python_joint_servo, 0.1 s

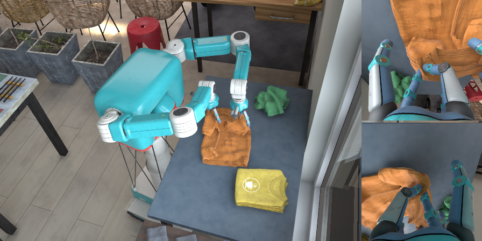R joints 108 8 -87 94 100 -54 56, 284 173 130, -6 32 -94, 67 72 20, 0, tips 0 -8 126, 75 0 122, 0 4 127, -82 0 120. L joints 84 51 -74 109 -89 95 -49, 422 190 129, -3 16 -99, -56 -82 -12, 0, tips 0 12 121, 75 0 122, 0 0 124, -75 0 122. Torso joints 412. Base. Camera 839 -873 1369, -40 54 -74, 87 48 -12
right.servo_j([1.884, 0.140, -1.516, 1.633, 1.749, -0.935, 0.985])
right.gripper.move(0.000)
right.move_thumb(0.000, -0.008, 0.126)
right.move_index(0.075, 0.000, 0.122)
right.move_middle(0.000, 0.004, 0.127)
right.move_ring(-0.082, 0.000, 0.120)
left.servo_j([1.460, 0.883, -1.295, 1.894, -1.560, 1.667, -0.863])
left.gripper.move(0.000)
left.move_thumb(0.000, 0.012, 0.121)
left.move_index(0.075, 0.000, 0.122)
left.move_middle(0.000, 0.000, 0.124)
left.move_ring(-0.075, 0.000, 0.122)
torso.move(0.412)
base.move(0.000, 0.000, 0.000)

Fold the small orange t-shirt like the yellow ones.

right.servo_j([1.844, 0.107, -1.548, 1.613, 1.687, -0.874, 1.011])
right.move_thumb(0.000, 0.029, 0.094)
right.move_middle(0.000, -0.046, 0.074)
right.move_ring(-0.085, 0.000, 0.117)
left.servo_j([1.418, 0.893, -1.316, 1.901, -1.605, 1.634, -0.885])
left.move_thumb(0.000, -0.015, 0.100)
left.move_middle(0.000, 0.038, 0.079)
